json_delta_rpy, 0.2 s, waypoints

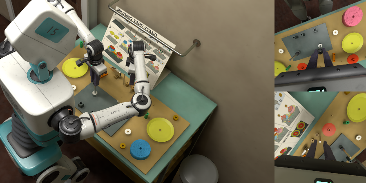R 535 -70 129, 0 0 -100, -77 -64 0, 29. L 362 27 147, 0 0 -100, 0 100 0, 22. Base. Camera -263 -817 1574, 44 38 -82, 76 -64 11

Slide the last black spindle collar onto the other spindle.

{"right": {"position": {"x": -0.4, "y": 0.1, "z": -11.2}}, "left": {"position": {"x": 0.2, "y": 0.0, "z": -17.0}, "grip": 0.14}, "base": {"forward": -0.4, "left": 0.0, "turn_left": 0.0}}
